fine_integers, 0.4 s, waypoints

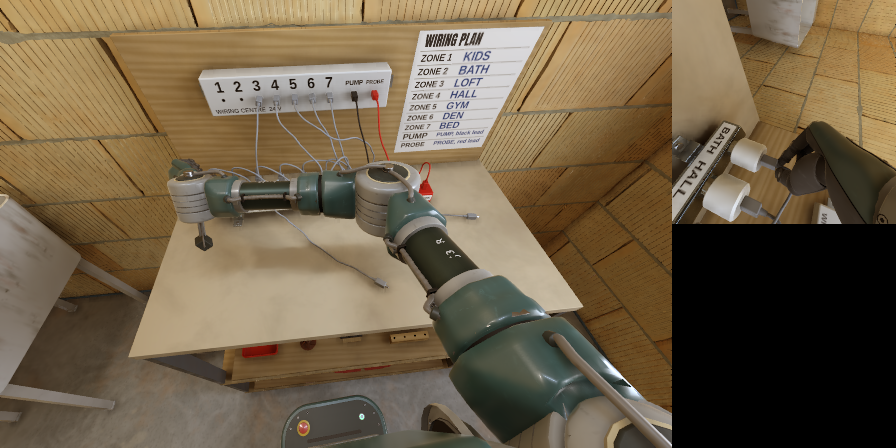R 644 227 147, 82 -28 -50, 30 95 -4, 0, tips 13 39 124, 16 55 127, 6 44 65, -10 41 58, -21 40 53. Base. Head -9 52. Camera 124 -12 577, 61 -9 -79, -15 -99 0
64430,22723,14698,2982,20773,-2219,0,1288,3941,12365,1593,5529,12654,605,4371,6518,-966,4082,5802,-2135,3980,5260,0,0,0,-1516,9099

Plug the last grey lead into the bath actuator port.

64516,22697,14375,2980,20913,-2387,1590,1519,2530,12468,1493,6999,12423,608,4222,7282,-966,3983,6402,-2135,3880,5860,-3,-15,-11,-1528,9094
